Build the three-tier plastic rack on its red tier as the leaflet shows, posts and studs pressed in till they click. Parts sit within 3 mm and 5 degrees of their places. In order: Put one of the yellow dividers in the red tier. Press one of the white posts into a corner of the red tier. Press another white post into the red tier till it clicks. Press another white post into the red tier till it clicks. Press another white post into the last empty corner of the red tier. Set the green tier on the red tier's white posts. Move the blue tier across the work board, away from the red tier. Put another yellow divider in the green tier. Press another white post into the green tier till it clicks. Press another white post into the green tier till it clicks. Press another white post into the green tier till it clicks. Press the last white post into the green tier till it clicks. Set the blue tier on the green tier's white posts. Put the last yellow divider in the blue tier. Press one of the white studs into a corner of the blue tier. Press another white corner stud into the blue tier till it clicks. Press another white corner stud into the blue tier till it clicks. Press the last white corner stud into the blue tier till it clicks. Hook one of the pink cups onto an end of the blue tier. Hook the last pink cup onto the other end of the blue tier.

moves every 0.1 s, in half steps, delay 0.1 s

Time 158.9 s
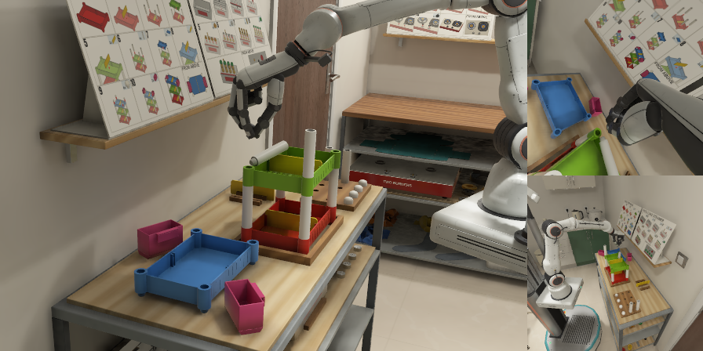C518 R495585599487599507401488488000t523557674i532569676m508566669r485561579l469560572e637504606

Rt498499503m501508508
Rt498500502m501506506
Rt500503500i500500499m501501501
R503498501t502515495i498493497m500494497r500500498l501500498
Rt503527489i496487494m499489493r500500496l501501496
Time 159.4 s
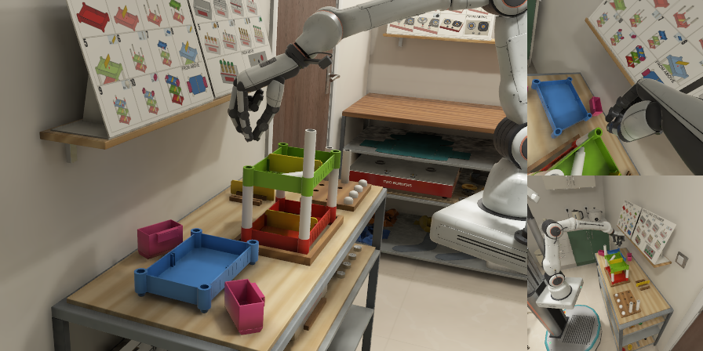C518 R496586599487599506401488488000t521557677i534573678m509574678r486557594l469556584e637504606

Rt504530487i496486494m499487493r500500496
Rt503524490i497488495m499490495r500500497
Rt502510495i499498498m499500498r499500500l501500500
Rt500489500i501515502m500514501r500500503l500500502
Rt499477501i501520501m500523502r500500503l500499504
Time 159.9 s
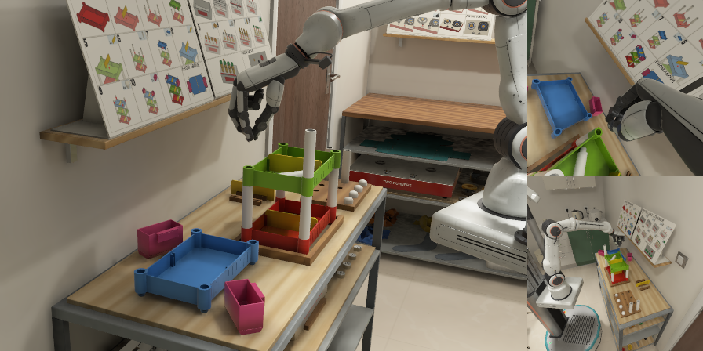C518 R496586599487599506401488488000t521562675i534572677m509573676r486557589l470557581e637504606

Rt499475502i502518501r500500503l500500503
Rt500484502i500512500r500500502l500499502
Ri499505500
hold
Rt500501500
